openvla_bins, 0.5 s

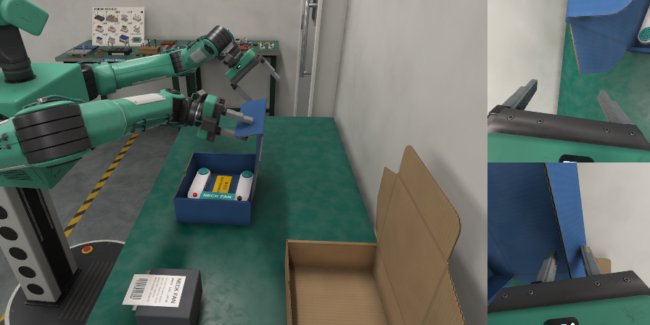R 6 -90 940, 96 27 7, 27 -80 -54, 42. L 63 -241 1158, 70 68 24, -69 55 46, 109. Base. Camera 687, -1 -85 -53

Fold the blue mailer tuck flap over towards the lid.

121 130 130 134 95 180 92 128 128 128 128 128 128 254 128 128 128
